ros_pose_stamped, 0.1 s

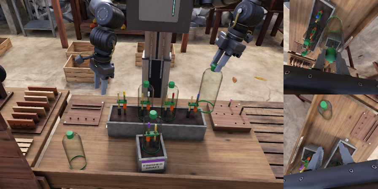R 643 -202 1150, 13 -13 -98, -71 -70 0, 42. L 570 247 1248, 12 -32 -94, 94 33 0, 26. Base. Camera 1316 35 1689, -77 -8 -63, -11 99 2
right_pose: {position: {x: 0.6430, y: -0.2020, z: 1.1501}, orientation: {x: 0.918, y: -0.386, z: 0.085, w: 0.036}}
right_gripper: {position: 0.0423}
left_pose: {position: {x: 0.5696, y: 0.2468, z: 1.2481}, orientation: {x: 0.570, y: 0.803, z: -0.099, w: 0.142}}
left_gripper: {position: 0.0263}
base: {forward: 0.0000, left: 0.0000, turn_left: 0.000}

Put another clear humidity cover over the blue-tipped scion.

right_pose: {position: {x: 0.6735, y: -0.2378, z: 1.1277}, orientation: {x: 0.943, y: -0.312, z: 0.112, w: 0.034}}
left_pose: {position: {x: 0.5282, y: 0.2289, z: 1.2721}, orientation: {x: 0.570, y: 0.803, z: -0.102, w: 0.141}}
left_gripper: {position: 0.0165}
